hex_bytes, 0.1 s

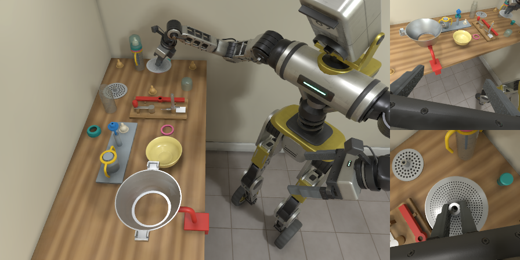R -164 763 1054, -39 90 19, 43 0 90, 18. L 258 545 327, -68 62 39, 56 10 82, 110. Camera 896, 1 77 64, 100 -1 0

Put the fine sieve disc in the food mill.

7B670578C81683D7ADFFF800800800800800800000
